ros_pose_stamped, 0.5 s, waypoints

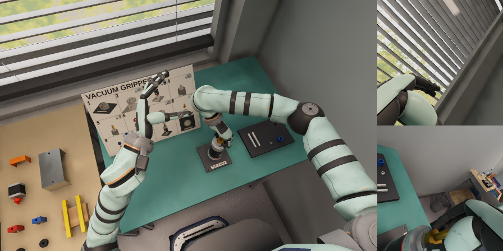R 434 -124 182, 0 0 -100, -91 -42 0, 22, tips 13 21 105, 18 56 105, 3 56 106. L 447 45 540, 15 -98 12, -93 -18 -31, 81, tips 13 10 103, 18 -89 104, 3 -89 105. Base. Camera 182 134 953, 40 -19 -90, -35 -93 4
right_pose: {position: {x: 0.4336, y: -0.1240, z: 0.1815}, orientation: {x: -0.844, y: 0.537, z: 0.001, w: 0.002}}
right_gripper: {position: 0.0222}
right_thumb: {thumb_x: 0.0129, thumb_y: 0.0210, thumb_z: 0.1046}
right_index: {index_x: 0.0176, index_y: 0.0560, index_z: 0.1053}
right_middle: {middle_x: 0.0030, middle_y: 0.0556, middle_z: 0.1057}
left_pose: {position: {x: 0.4470, y: 0.0451, z: 0.5395}, orientation: {x: 0.429, y: -0.507, z: 0.639, w: 0.389}}
left_gripper: {position: 0.0806}
left_thumb: {thumb_x: 0.0127, thumb_y: 0.0103, thumb_z: 0.1033}
left_index: {index_x: 0.0178, index_y: -0.0890, index_z: 0.1043}
left_middle: {middle_x: 0.0034, middle_y: -0.0895, middle_z: 0.1053}
base: {forward: 0.0000, left: 0.0000, turn_left: 0.000}

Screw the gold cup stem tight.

right_pose: {position: {x: 0.4328, y: -0.1236, z: 0.1814}, orientation: {x: -0.844, y: 0.537, z: 0.001, w: 0.001}}
right_gripper: {position: 0.0045}
right_thumb: {thumb_x: 0.0138, thumb_y: 0.0358, thumb_z: 0.1006}
right_index: {index_x: 0.0177, index_y: 0.0478, index_z: 0.1026}
right_middle: {middle_x: 0.0040, middle_y: 0.0498, middle_z: 0.1032}
left_pose: {position: {x: 0.4469, y: 0.0451, z: 0.5396}, orientation: {x: 0.429, y: -0.506, z: 0.639, w: 0.388}}
base: {forward: -0.0004, left: 0.0000, turn_left: 0.000}
